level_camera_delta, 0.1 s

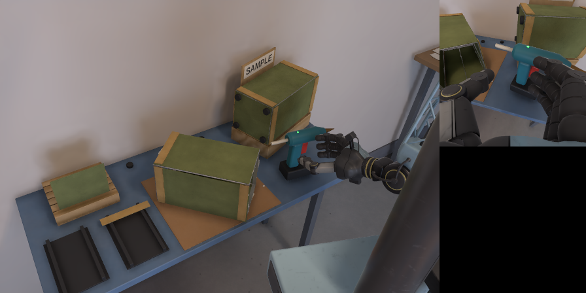R 313 815 916, -65 35 68, 72 -1 70, 68, tips 0 -47 176, 30 45 178, 0 44 178, -30 45 178. Base. Camera 986, 2 65 76, 100 -3 0

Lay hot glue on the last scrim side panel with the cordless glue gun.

R505526501506513505501t500500500i500500500m500500500r500500500 B500500500
